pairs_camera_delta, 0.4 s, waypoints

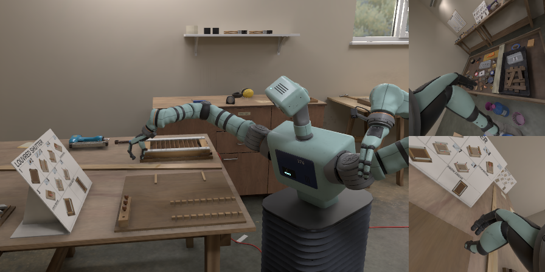R -293 93 1522, 0 96 28, -99 -5 15, 23, tips 13 21 105, 20 57 105, 6 57 105. L 429 86 919, 0 96 28, 55 -24 80, 81, tips 13 10 103, 18 -89 104, 3 -90 105. Base. Camera 1441, 0 -96 -28

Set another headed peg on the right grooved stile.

R: position x=+10 y=+36 z=-125 rotation rx=-0.5 ry=-29.1 rz=-8.7 grip=-1 thumb thumb_x=+0 thumb_y=+0 thumb_z=+0 index index_x=-1 index_y=+0 index_z=+1 middle middle_x=+0 middle_y=-1 middle_z=+0 | L: rotation rx=+0.0 ry=+0.1 rz=-0.1 | base forward=+0 left=+0 turn_left=+0.0
